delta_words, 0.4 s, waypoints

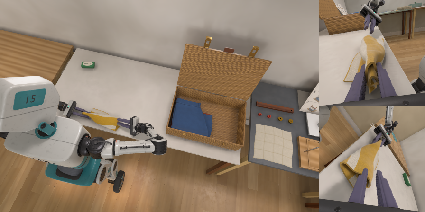R -258 1343 527, -87 33 37, 4 -71 71, 21. L -505 1386 592, 93 28 -23, -24 0 -97, 23. Base. Camera 1412, 3 90 44, 100 -3 0

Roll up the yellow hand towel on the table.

R right 0 L left 19 down 2 away 10 tipaway 0 close 2 B500500500
